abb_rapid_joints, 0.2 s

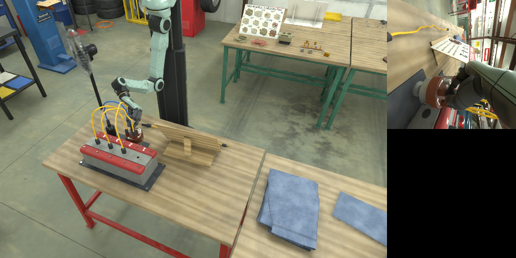R joints 31 10 114 51 -90 -107, 611 -112 152, 71 -11 -70, 21 98 5, 3, tips 19 41 148, 21 72 150, 8 54 76, -14 52 68. Torso joints 669. Base. Camera 1749 381 1186, -73 -8 -67, -9 100 -2
MoveAbsJ [30.5,10.1,113.6,51.3,-90.3,-106.9], vmax, fine, tool0;
g_MoveTo 3.1;
Set_thumb [18.5,40.7,148.4];
Set_index [21.2,71.7,149.9];
Set_middle [8.4,54.0,75.9];
Set_ring [-13.7,51.8,67.6];
Set_torso [668.9];
Set_base [0.0,0.0,0.0];

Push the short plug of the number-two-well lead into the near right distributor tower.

MoveAbsJ [30.4,10.1,113.3,51.1,-89.9,-107.1], vmax, fine, tool0;
g_MoveTo 2.7;
Set_thumb [18.5,39.7,148.4];
Set_index [21.2,72.7,149.9];
Set_middle [8.3,54.1,75.9];
Set_ring [-13.7,51.9,67.6];
